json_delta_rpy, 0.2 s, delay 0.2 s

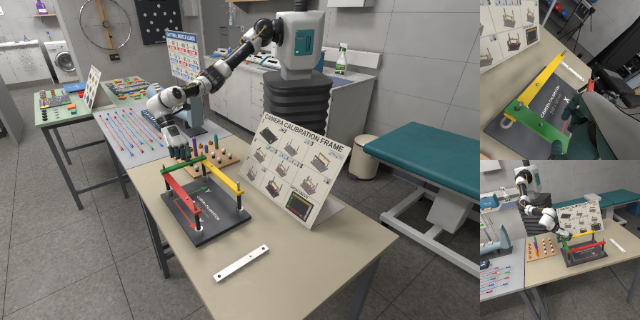R 465 -573 955, -1 0 -100, 86 52 -1, 21, tips 16 22 107, 17 72 108, 7 44 74, -10 40 65, -22 39 59. Base. Camera 1349 -420 1466, -85 6 -52, 10 99 -4

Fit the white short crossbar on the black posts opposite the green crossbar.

{"arm": {"grip": 0.22}}
